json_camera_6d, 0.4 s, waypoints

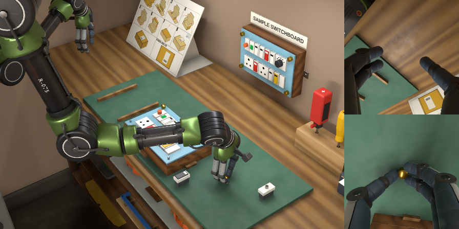R 160 182 1393, 6 81 59, -62 49 -61, 8, tips 0 -14 146, 12 12 146, -12 11 147. L -329 -273 1835, 6 81 59, 23 -58 78, 56, tips 0 37 146, 12 -36 146, -12 -36 147. Base. Camera 1006, -6 -81 -59
{"right": {"position": [0.160, 0.182, 1.393], "rotation": [0.780, 0.330, -0.531, -0.623, 0.491, -0.609], "gripper": 0.008, "thumb": [0.000, -0.014, 0.146], "index": [0.012, 0.012, 0.146], "middle": [-0.012, 0.011, 0.147]}, "left": {"position": [-0.329, -0.273, 1.835], "rotation": [-0.972, -0.090, 0.216, 0.228, -0.582, 0.781], "gripper": 0.056, "thumb": [0.000, 0.037, 0.146], "index": [0.012, -0.036, 0.146], "middle": [-0.012, -0.036, 0.147]}, "base": [0.000, 0.000, 0.000]}

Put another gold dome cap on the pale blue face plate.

{"right": {"position": [0.150, 0.152, 1.374], "rotation": [0.780, 0.331, -0.531, -0.623, 0.489, -0.610], "gripper": 0.000, "thumb": [0.000, -0.002, 0.140], "index": [0.012, 0.003, 0.143], "middle": [-0.012, 0.001, 0.143]}, "left": {"position": [-0.329, -0.273, 1.835], "rotation": [-0.972, -0.090, 0.216, 0.228, -0.581, 0.781], "gripper": 0.056, "thumb": [0.000, 0.037, 0.146], "index": [0.012, -0.036, 0.146], "middle": [-0.012, -0.036, 0.147]}, "base": [0.000, 0.000, 0.000]}
